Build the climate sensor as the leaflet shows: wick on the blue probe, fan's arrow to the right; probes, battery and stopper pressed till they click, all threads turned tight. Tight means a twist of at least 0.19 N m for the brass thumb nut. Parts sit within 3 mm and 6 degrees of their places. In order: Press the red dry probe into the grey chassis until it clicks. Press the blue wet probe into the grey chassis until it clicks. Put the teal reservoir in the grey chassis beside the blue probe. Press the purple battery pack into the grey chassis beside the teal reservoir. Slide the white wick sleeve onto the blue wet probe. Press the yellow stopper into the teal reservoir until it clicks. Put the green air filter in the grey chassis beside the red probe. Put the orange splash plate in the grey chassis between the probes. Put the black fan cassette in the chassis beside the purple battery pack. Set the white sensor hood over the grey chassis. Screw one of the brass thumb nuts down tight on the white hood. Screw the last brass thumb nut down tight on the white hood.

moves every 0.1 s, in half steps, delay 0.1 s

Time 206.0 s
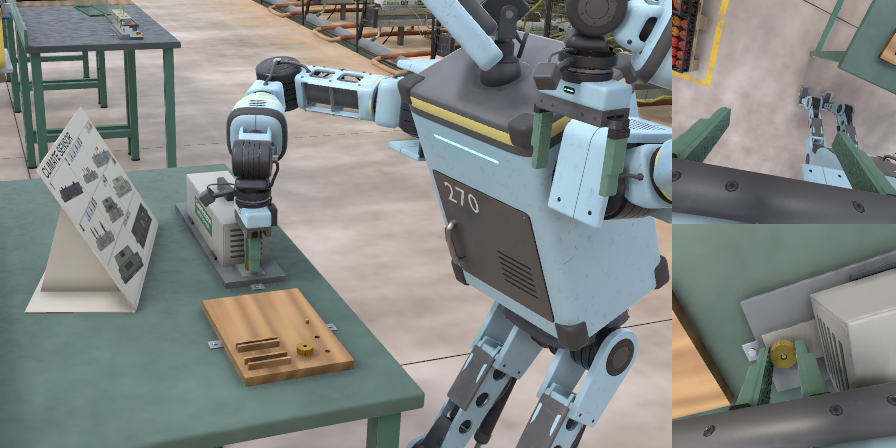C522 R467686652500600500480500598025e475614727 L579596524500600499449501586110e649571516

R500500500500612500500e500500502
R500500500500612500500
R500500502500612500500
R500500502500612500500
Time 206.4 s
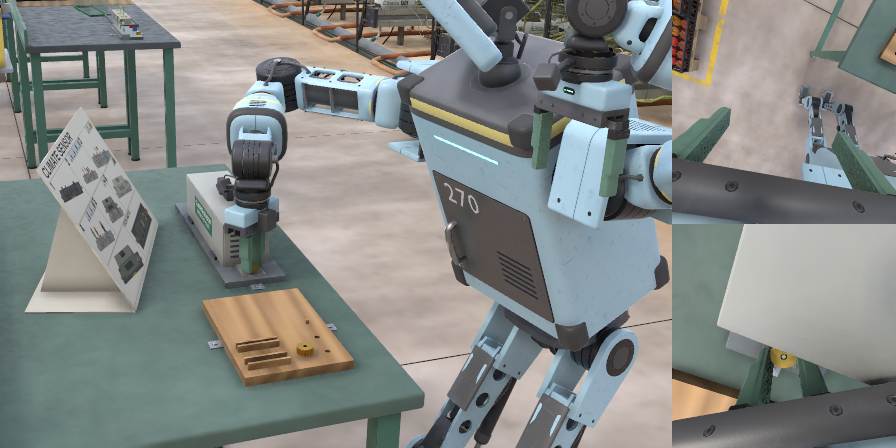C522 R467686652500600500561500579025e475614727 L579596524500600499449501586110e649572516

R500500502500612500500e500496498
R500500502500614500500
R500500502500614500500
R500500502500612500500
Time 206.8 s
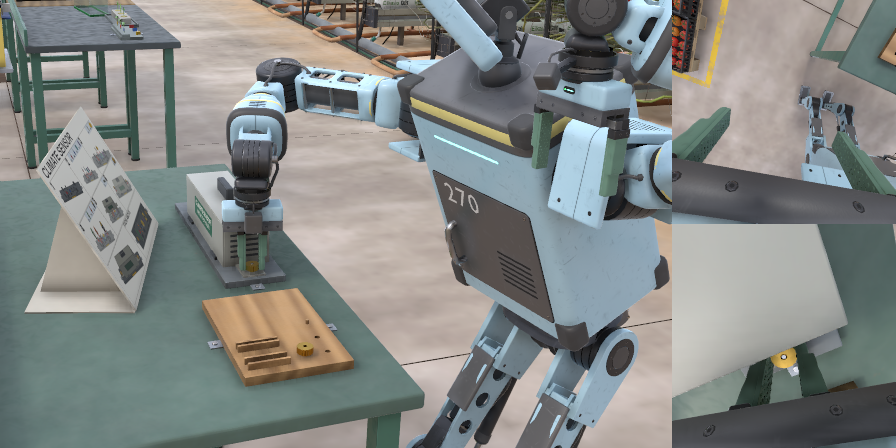C522 R467686652500600500600500505025e475615727 L579596524500600499449501586110e649571517

R502500502500612500500
R502500502500612500500e500498500
R502500502500612500500
R502500502500612500500
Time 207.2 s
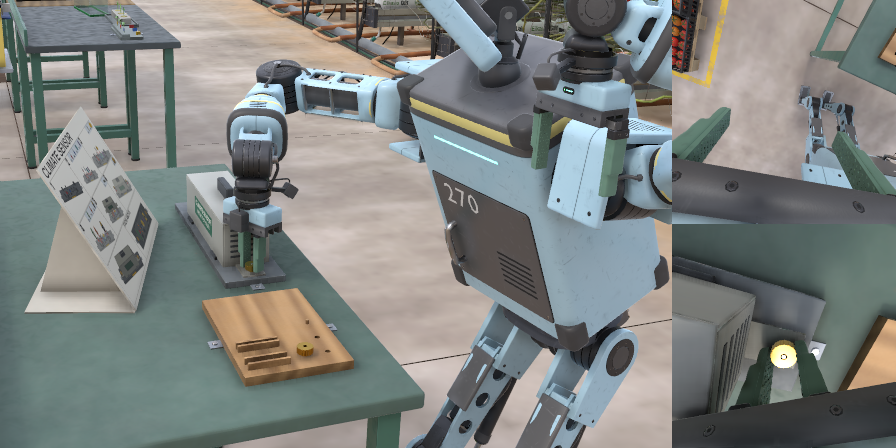C522 R467686652499600500570500428025e475616728 L579596524500600499449501586110e649572516

R502500502500612498500
R502500502500612498500e500500498
R502500502500612500500
R502500502500612500500
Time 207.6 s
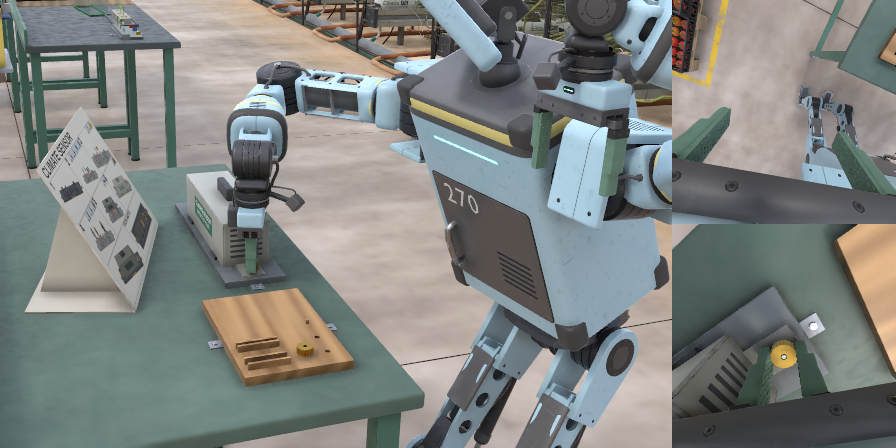C522 R467687652499600500491500400025e475616728 L579596524500600499449501586110e649572517

R502500500500612498500e500500500
R502500500500612498500
R502500500500612500500
R502500500500582500500
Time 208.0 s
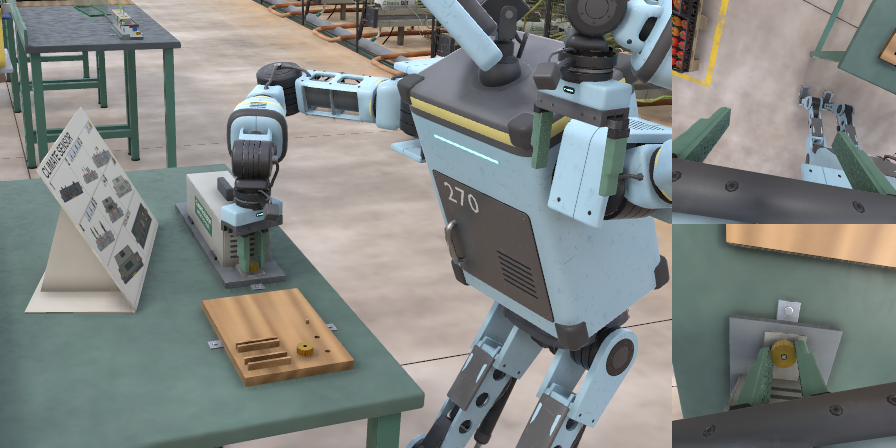C522 R467687652500600500419500441025e476617728 L579596524500600499449501586110e649571517

R502500500500536500500
hold
hold
R502500500500452500510e500496502
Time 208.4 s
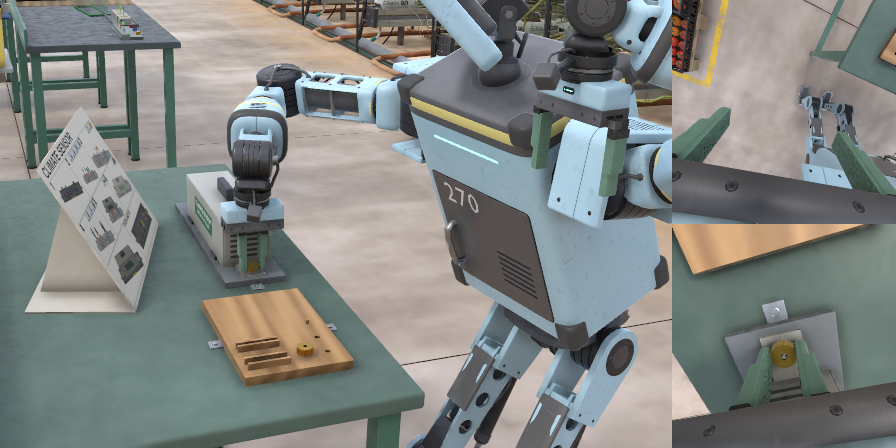C522 R467687652500600500406500465025e476618728 L579596524500600499449501586110e649571516

R502500500500404500506
R502500500500388500500e500494500
R498500500500388500500
R498500500500388500500
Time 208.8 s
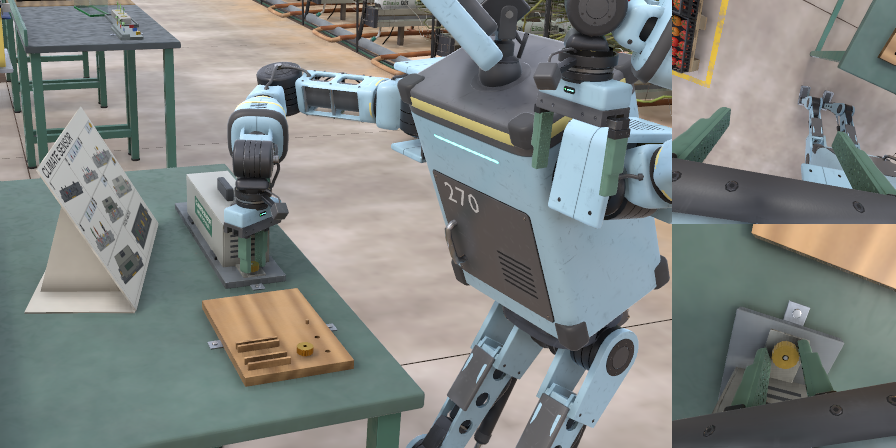C522 R467686652500600500449500414031e476617728 L579595524500600499449501586110e649571517

R500500500500388500500e498494496
R500500500500388500500
R500500500500388500500
R500500500500388500500
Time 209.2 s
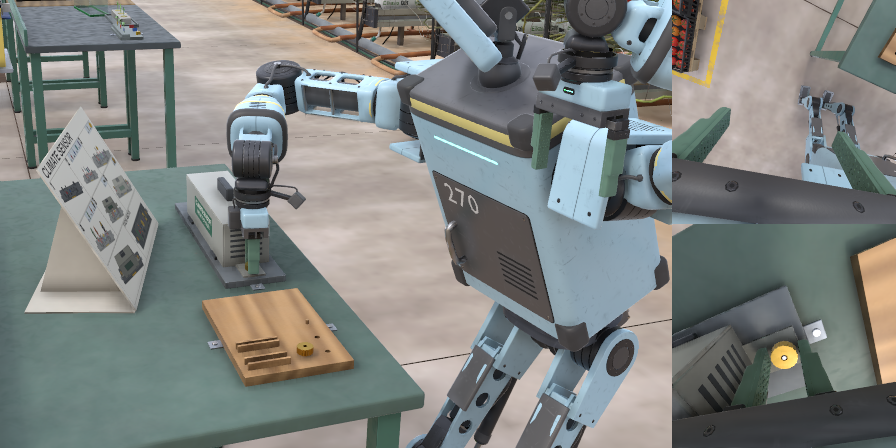C522 R467687652500600500531500405031e475616728 L579596524500600499449501586110e649572516

R500500500500388500500e500494500
R500500500500388500500
R500500500500388500500
R502502500500388500500
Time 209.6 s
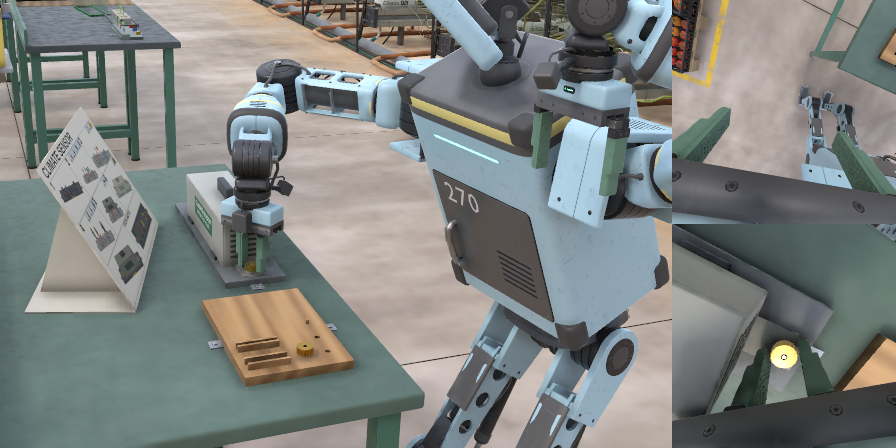C522 R467687652500600500592500462031e475615728 L579596524500600499449501586110e649571517

R500498500500388500500e500494502
R500498500500388500500
R500500500500388500500
R500500500500388500500e498492496
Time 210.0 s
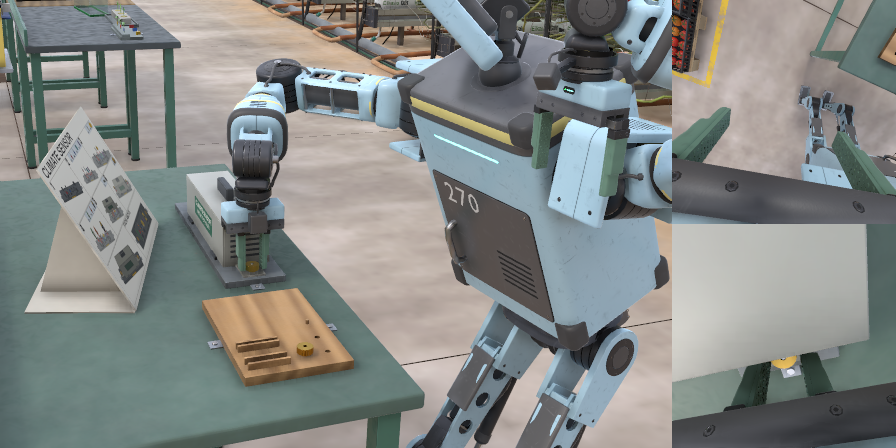C522 R467687652500600500589500545031e475615728 L579596524500600499449501586110e649571516

R500500500500388500500
R500500500500388500500
R500500500500388500500
R498500500500388500500e500494498
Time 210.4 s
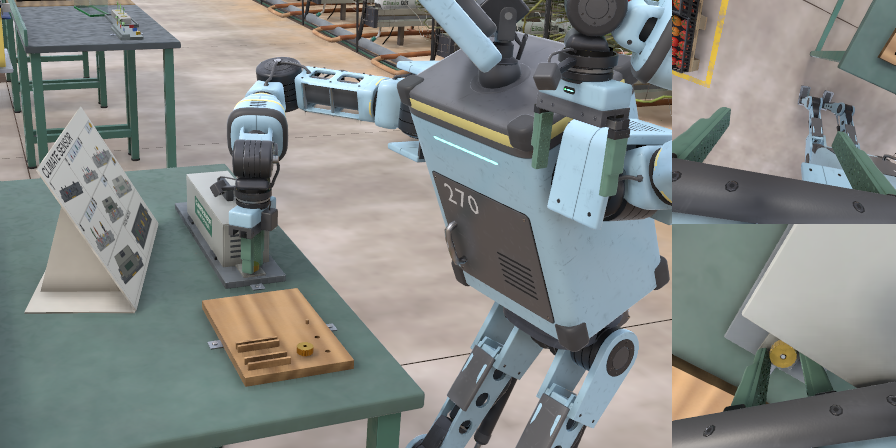C522 R467687652500600500525500597031e475614727 L579596524500600499449501586110e649572517

R498500500500388500500
R500500500500388500500
R502502500502388500500
R500498500500394500489e498492496
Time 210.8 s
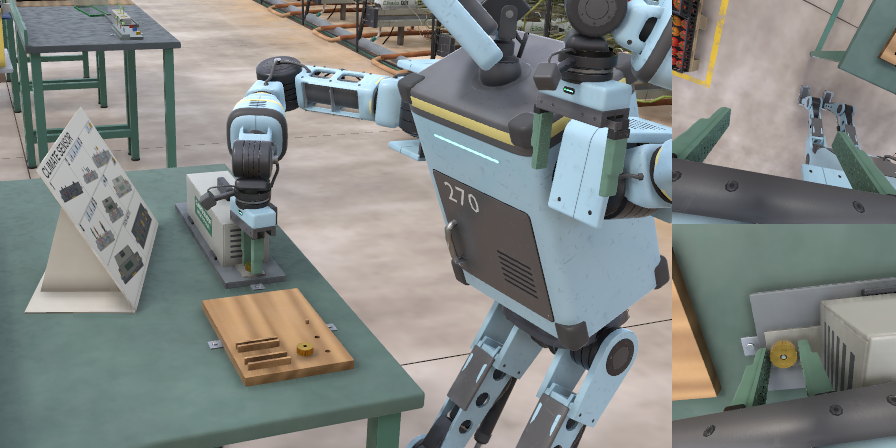C522 R467687652500600500443500582031e475614727 L579596524500600499449501586110e649571516

R500500500500464500500
R500500500500552500500
R500500500500598500500
R500500500500608500500
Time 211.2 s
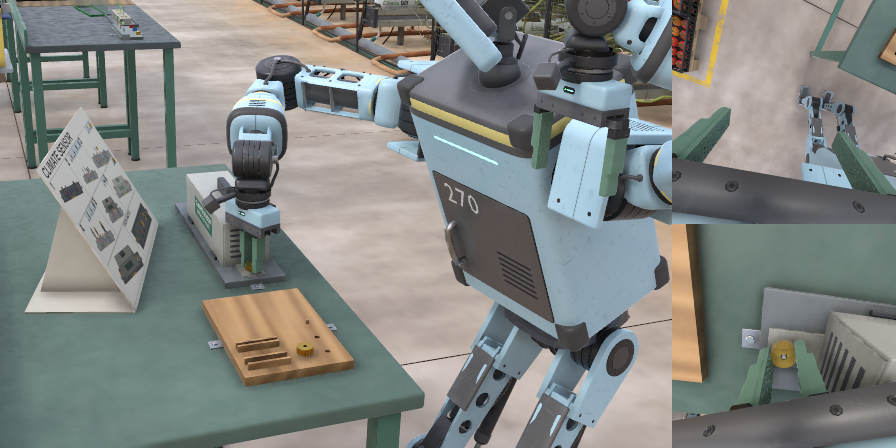C522 R467687652500600500440500580024e475613727 L579596524500600499449501586110e649572517

R500500500500610500500e500500500
R500500500500610500500
R500500500500608500500
R500500500500608500500e500500500
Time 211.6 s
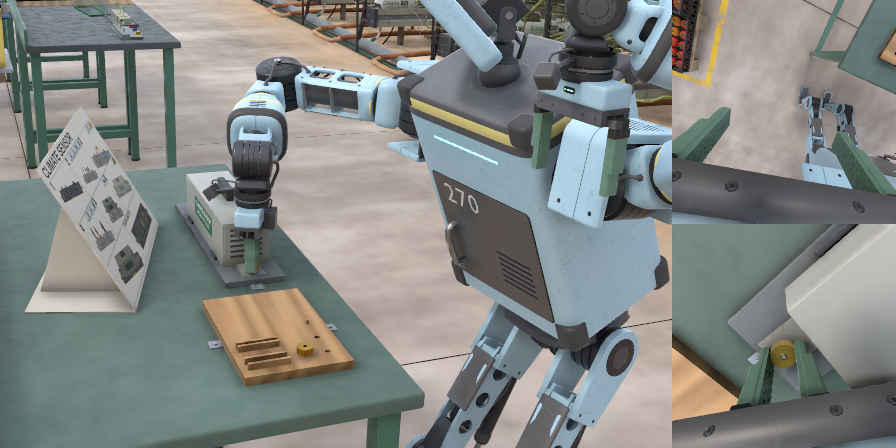C522 R467687652500600500519500598024e475614727 L579596524500600499449501586110e649572517

R500500502500610500500
R500500502500610500500
R500500502500608500500
R500500502500608500500e500498500
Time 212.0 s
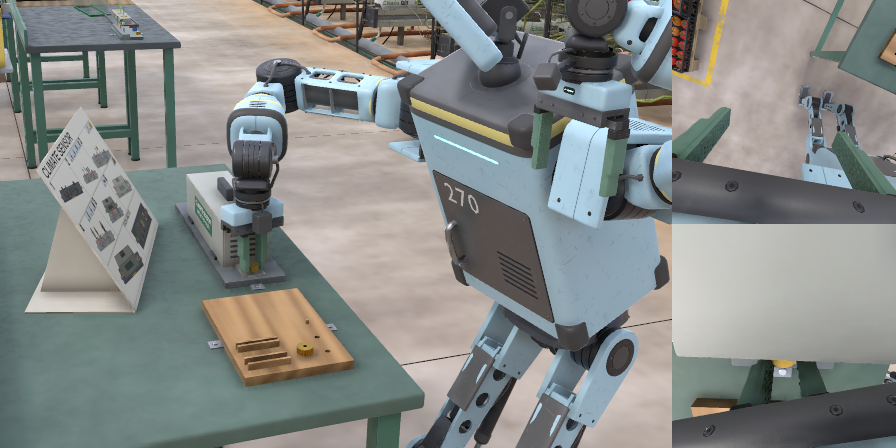C522 R467687652500600500585500552024e475615727 L579596524500600499449501586110e649572517

R500500502500610500500
R500500502500610500500
R500500502500608500500
R502500502500608500500e500498498
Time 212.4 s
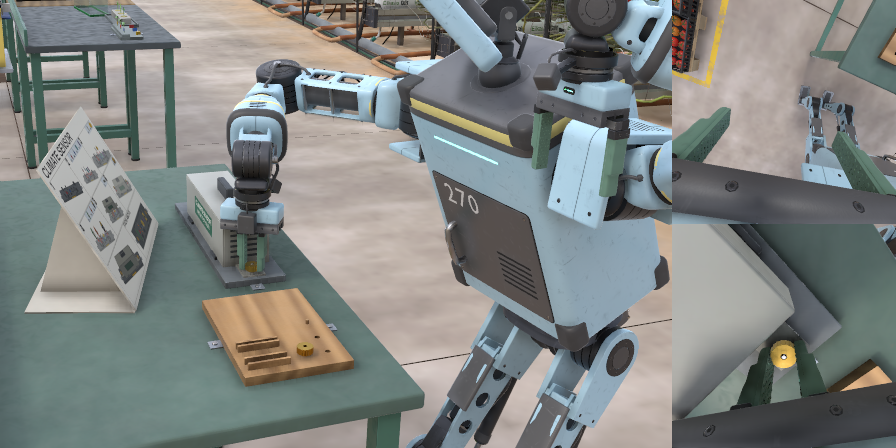C522 R467687652500600500596500472024e475616727 L579596524500600499449501586110e649572516

R502500502500610500500
R502500502500606500500
R502500502500570500500
R502500502500528500500
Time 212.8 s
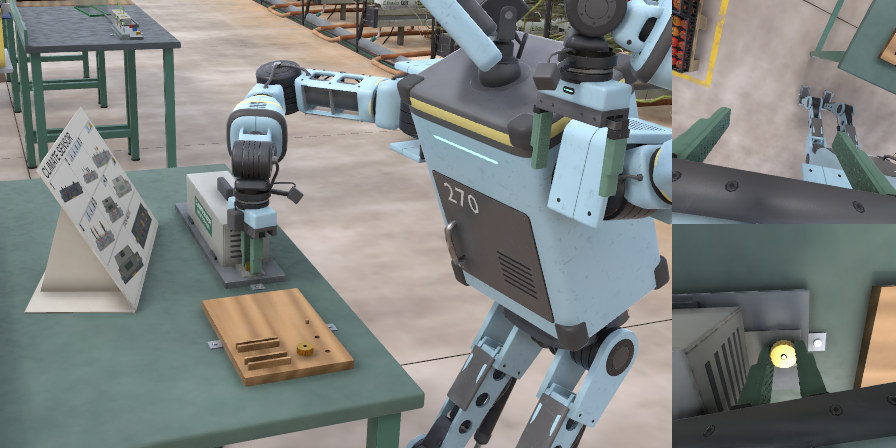C522 R467687652500600500548500412024e475616728 L579596524500600499449501586110e649571517

hold
hold
R502500502500514500490
R502500502500528500500
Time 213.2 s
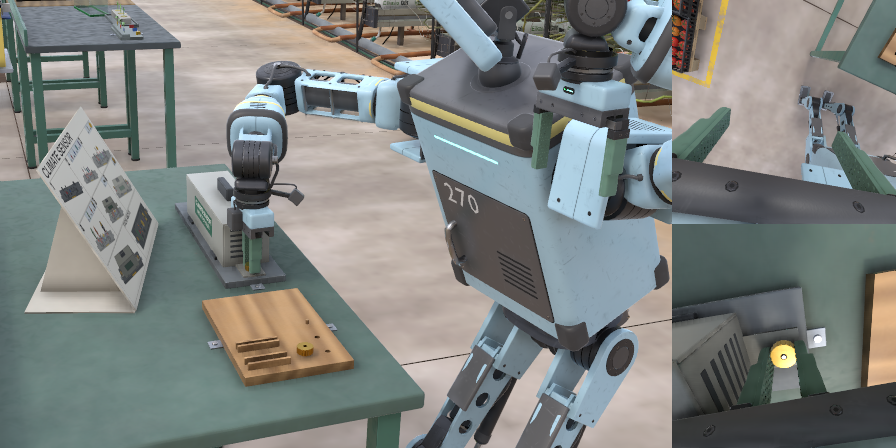C522 R467687652499600500541500409024e475616728 L579596524500600499449501586110e649571517

R502500502500534500500
R502500502500534500500
R502500502500534500500e500494500
R502500502500534500500
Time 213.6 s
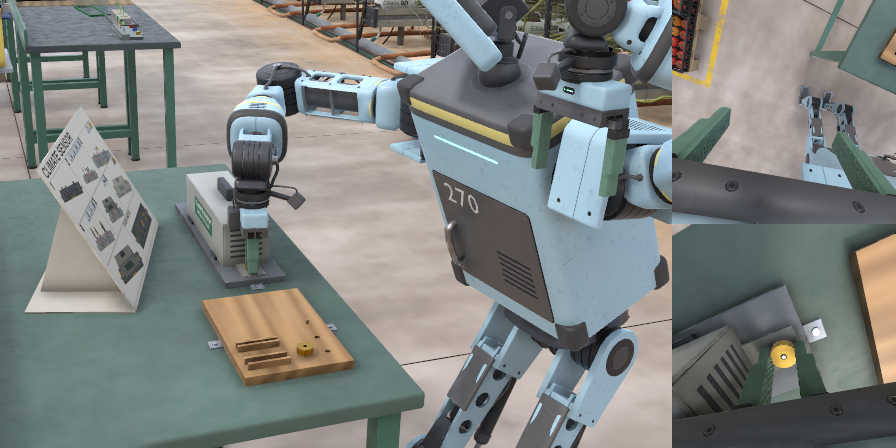C522 R467687652500600500516500401023e475617728 L579596524500600499449501586110e649572517

R502500502500534500500
R502500500500536500500
R502500500500536500500
R502500500500534500500
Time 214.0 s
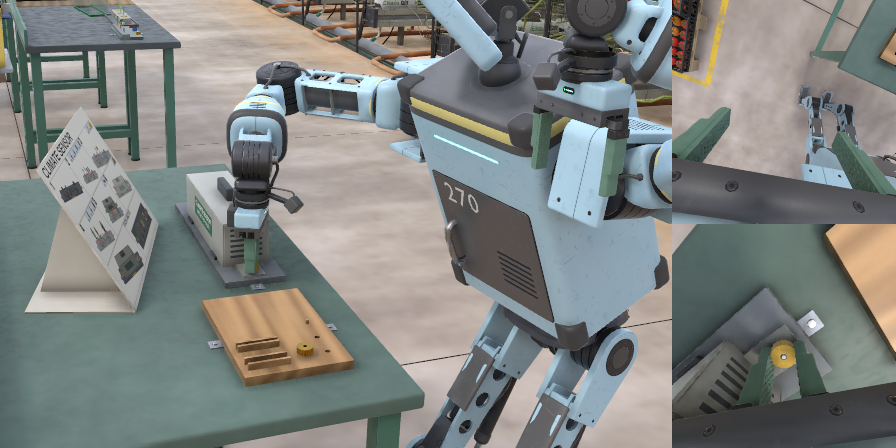C522 R467687652500600500489500401023e475616728 L579596524500600499449501586110e649571516

R502500500500534500500
R502500500500534500500
R502500500500534500500
R502500500500534500500
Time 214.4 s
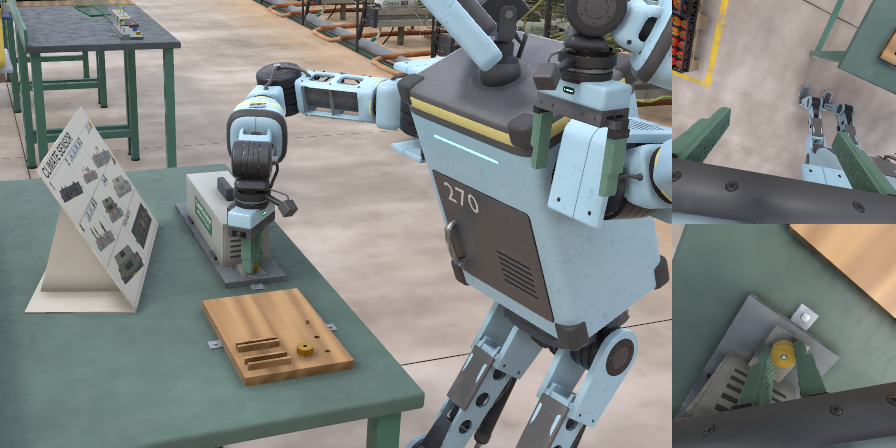C522 R467687652500600500463500407023e475617728 L579596524500600499449501586110e649571516

R502500500500536500500
R502500500500534500500e500496502
R500500500500494500500
hold
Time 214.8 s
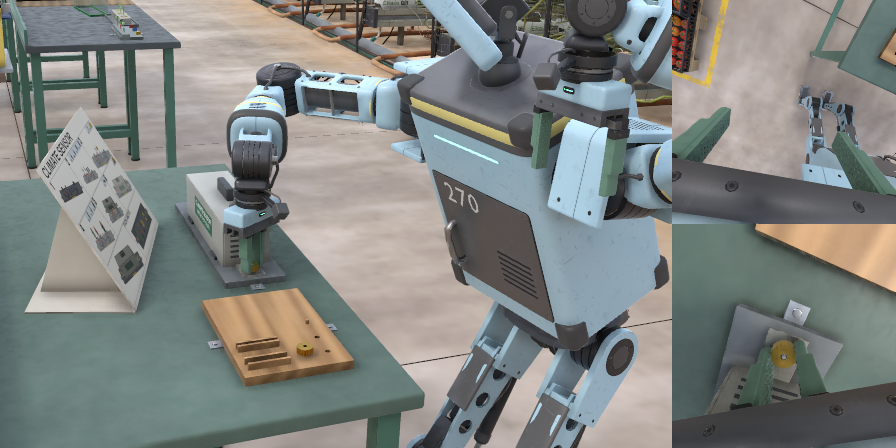C522 R467687652500600500444500417023e475617728 L579596524500600499449501586110e649571516

hold
hold
hold
R500500500500508500500
R500500500500518500500
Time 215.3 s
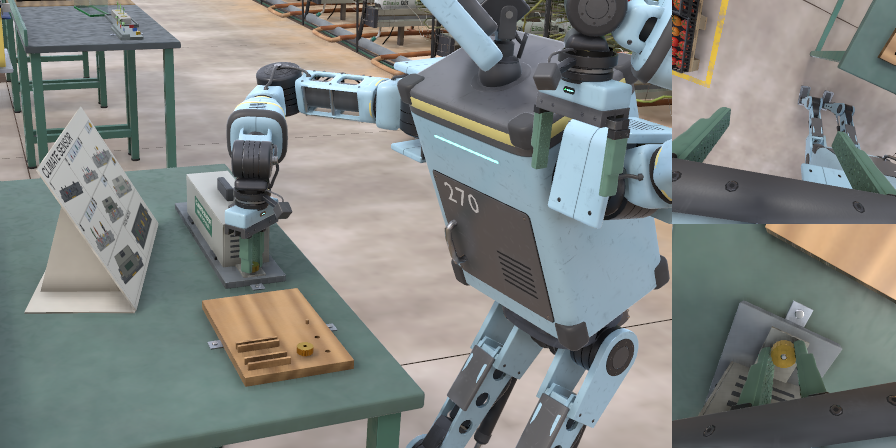C522 R467687652500600500450500414023e475617728 L579596524500600499449501586110e649571516

R500500500500518500500
hold
hold
R500500500500502500510
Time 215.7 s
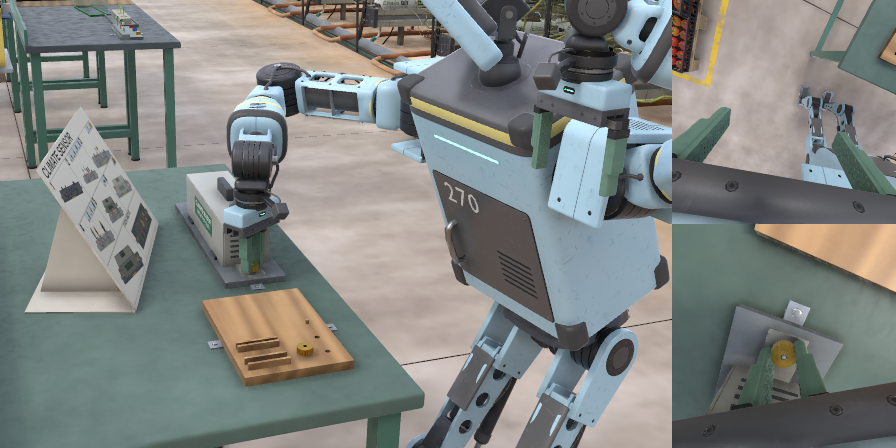C522 R467687652500600500443500418023e475617728 L579596524500600499449501586110e649571516

R500500500500502500509
hold
hold
hold
hold
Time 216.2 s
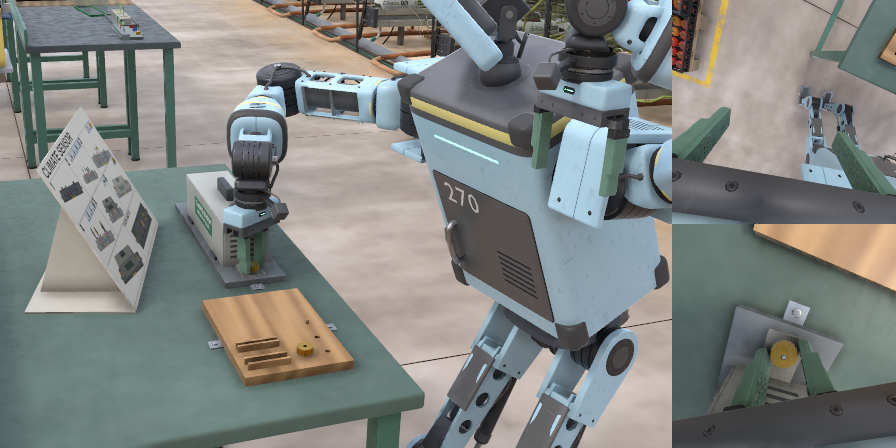C522 R467687652500600500442500418032e475617728 L579596524500600499449501586110e649571516

R502470494500498500500
R506442484500494500500
R517444456500490500500
R527460428500486500500
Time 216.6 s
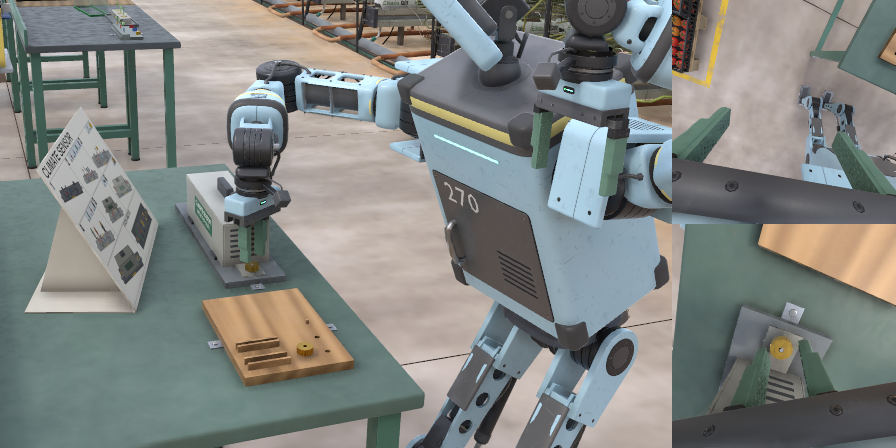C522 R468679650499600500445500417032e475615727 L579596524500600499449501586110e649571516

R531478411500484500500
R533492407500484500507
R535500407500486498500e472498402
R535504407500486498500e480496398
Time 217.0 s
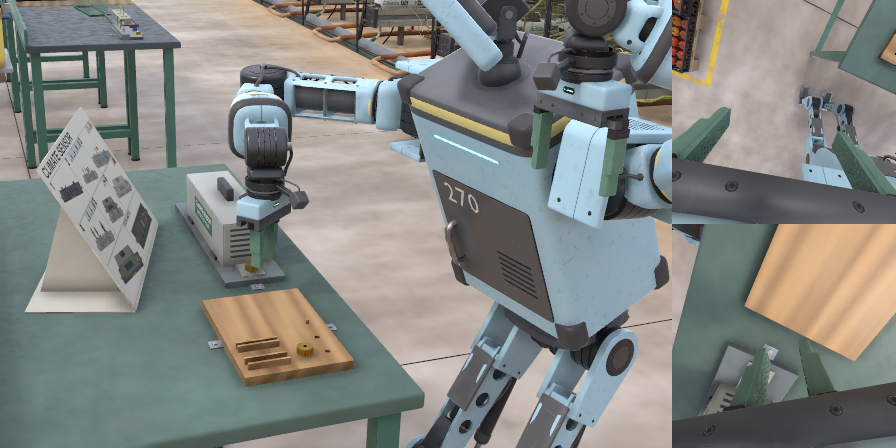C522 R475675630499600500455500411032e468614710 L579596524500600499449501586110e649571517

R535506407500484500500e486500400
R533506407498484500500e494502402
R532508407498484500500
R533504407498484500500
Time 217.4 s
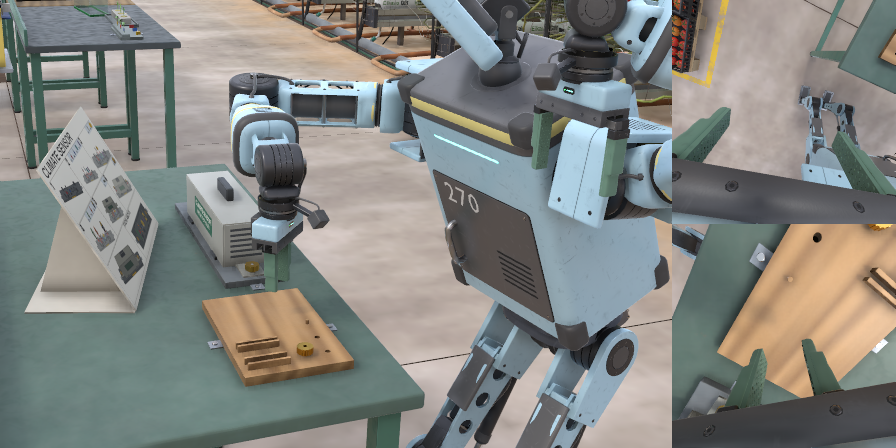C522 R483676610500600500466500406039e465614687 L579596524500600499449501586110e649571516

R535506409500484500500
R535506407500486500500
R533508409498486500500
R531510413498486500500
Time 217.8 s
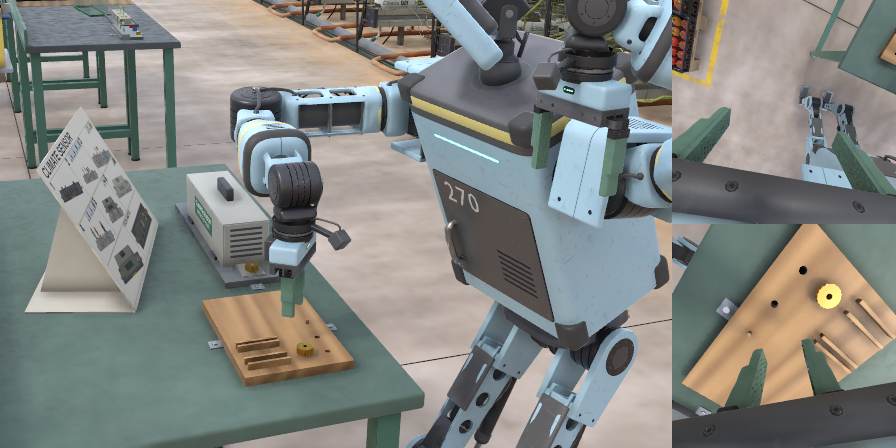C522 R490677589500600501477501403039e468615665 L579596524500600499449501586110e649571517

R527516430498488500500
R519520448498490500500
R510512472
hold
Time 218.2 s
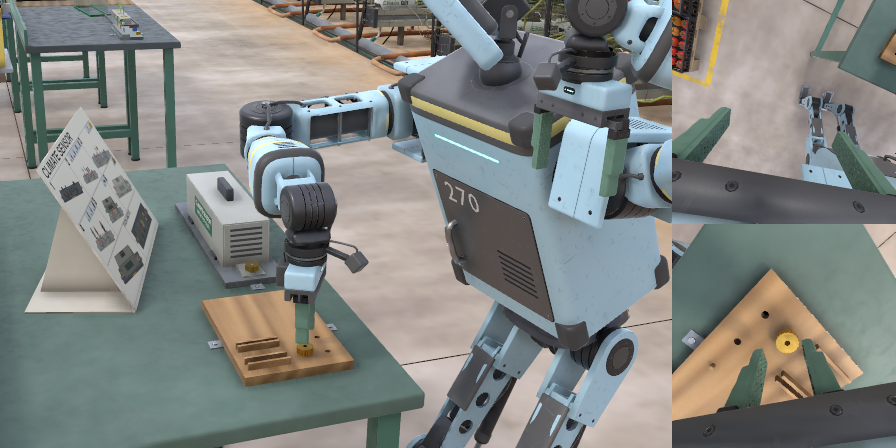C522 R496681575501600500486500401039e473618650 L579596524500600499449501586110e649571516

hold
hold
R498514500
R498528500
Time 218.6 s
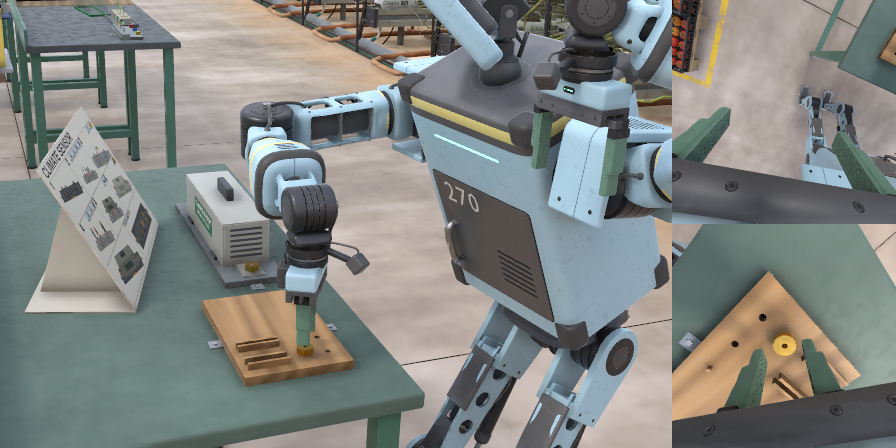C522 R496681575500600499486499401039e474619649 L579596524500600499449501586110e649571516

R498530500
R500524500500500502500
R502514500
R500506500
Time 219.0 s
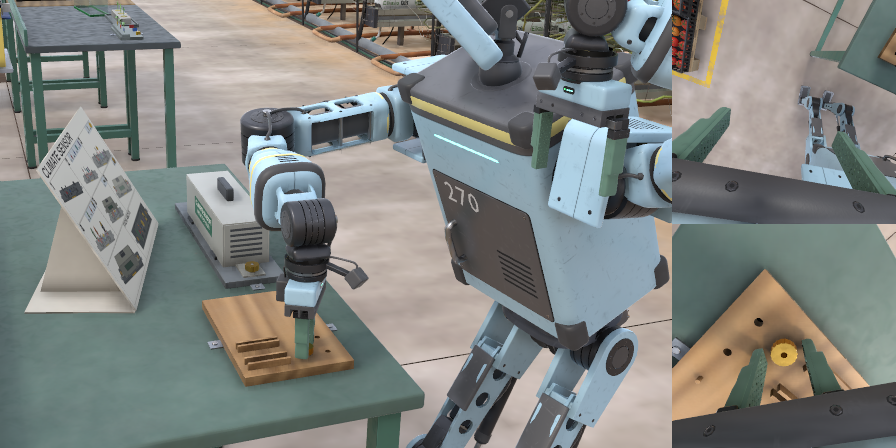C522 R495687575500600500486500401039e474622649 L579596524500600499449501586110e649571516

hold
R500500500500500500461
hold
hold
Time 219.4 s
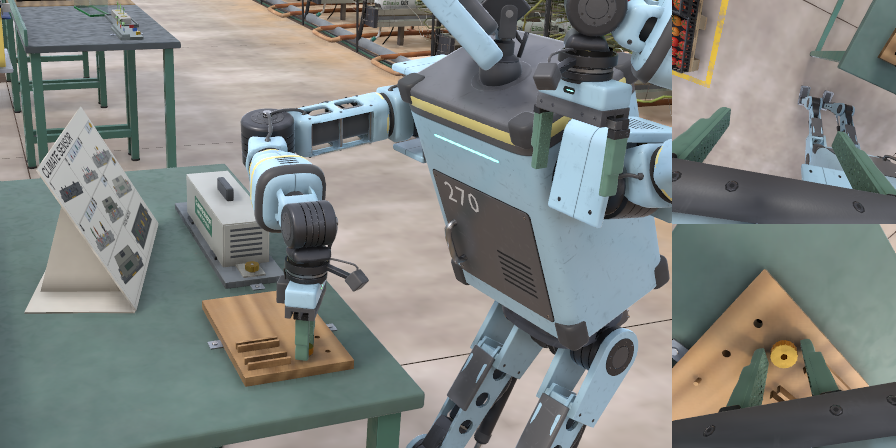C522 R495687575500600500486500401029e474622649 L579596524500600499449501586110e649571516

hold
hold
hold
R500466500500494500500e496474500
R498432502500486500500
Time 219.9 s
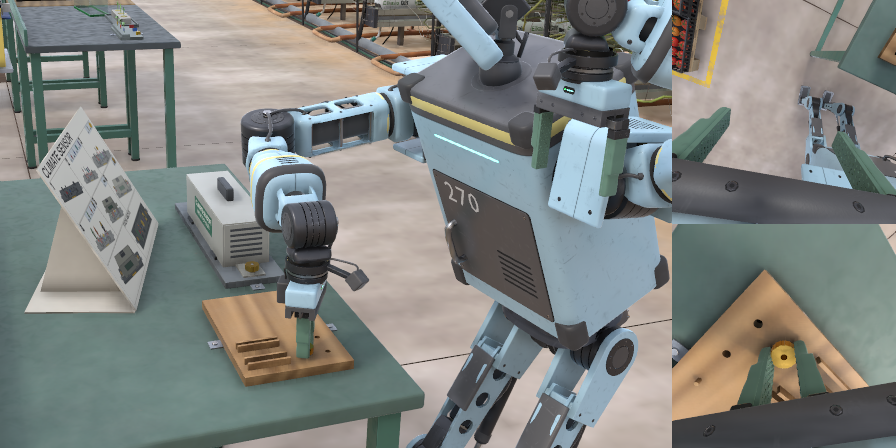C522 R496687575500600500486500401023e474622648 L579596524500600499449501586110e649571516

R494410512502476500500
R490404522502466498500
R483410540500462498500
R477424560500460500500
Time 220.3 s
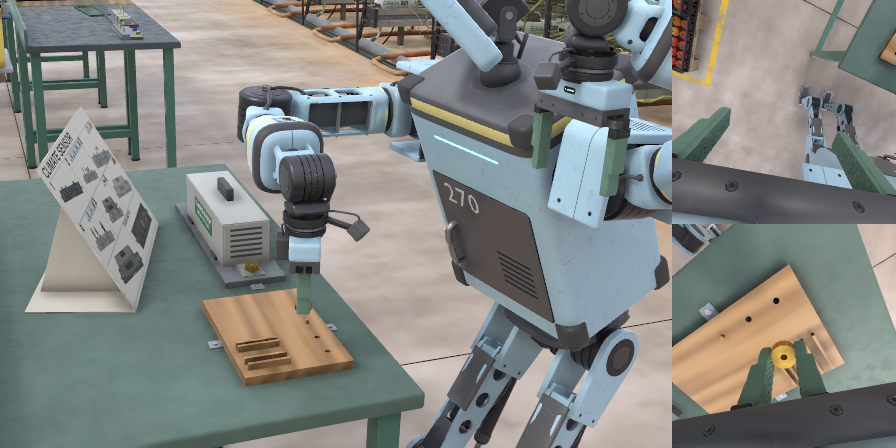C522 R494667578500600500508500400023e472612651 L579596524500600499449501586110e649572517

R471448576500460500500
R465470589500462500500
R464484595502462498500
R462492597502460500500
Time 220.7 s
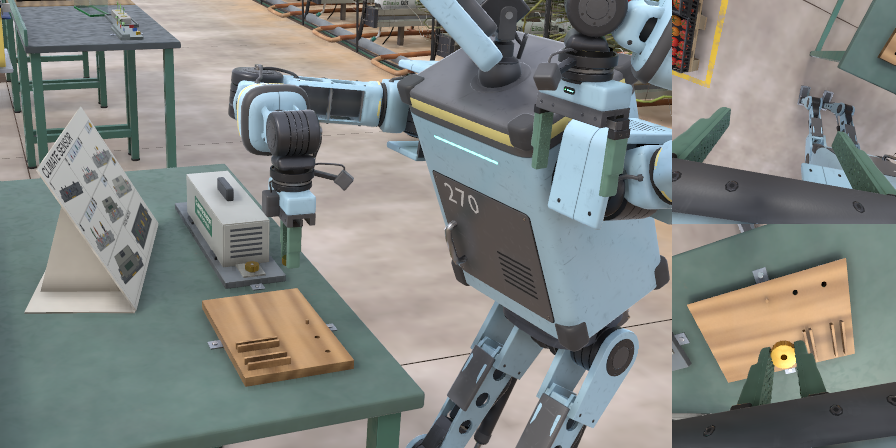C522 R487657596500600499537499407023e467606668 L579596524500600499449501586110e649572516

R462498597500460500500
R464498597500460500500e500500602
R464498597502460500500
R462496597502462500500
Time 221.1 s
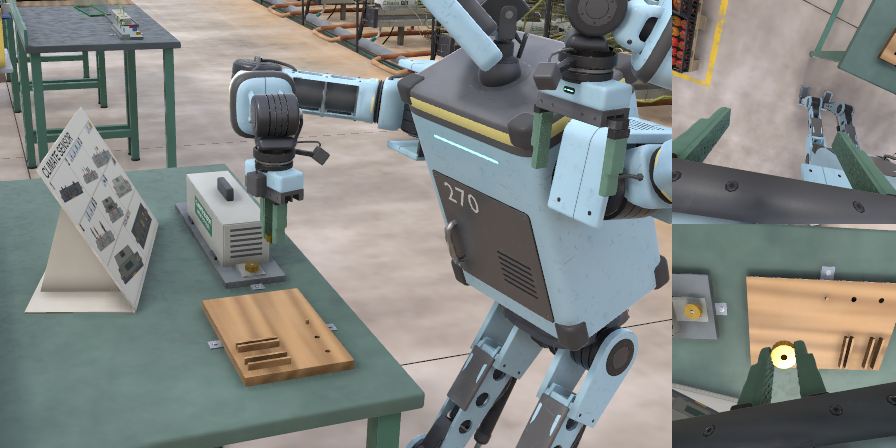C522 R478656617500600499564500423023e465607691 L579595524500600499449501586110e649571516

R464498597502462500500
R464496597500460500500
R462498597500460500500
R462498597500460500500
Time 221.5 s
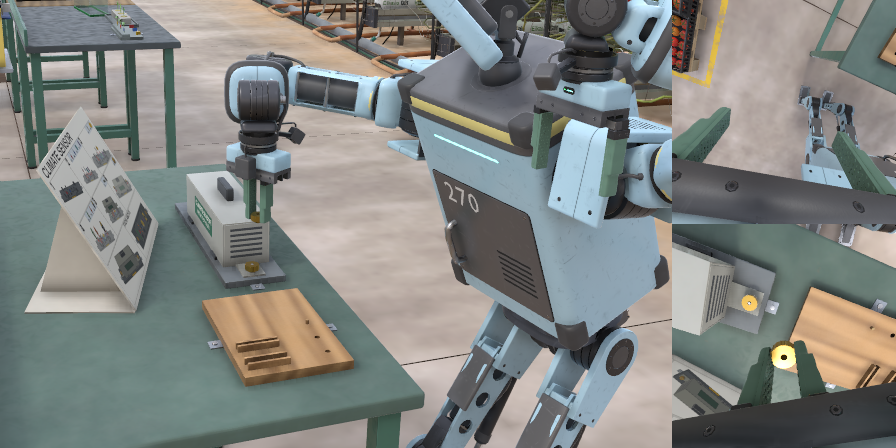C522 R470655639500600500584500445023e469609713 L579596524500600499449501586110e649571516

R464496597502460500500
R464496597502460500500
R462496597500460500500
R462498597500460500500
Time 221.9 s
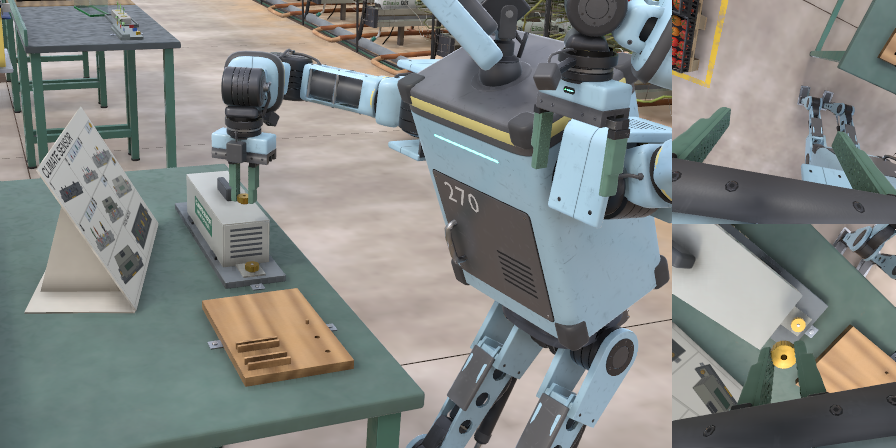C522 R462654661500600500596500473023e479611733 L579596524500600499449501586110e649571516

R462498597502460500500
R462496597502460500500
R464496597500460500500
R464496595500460500500
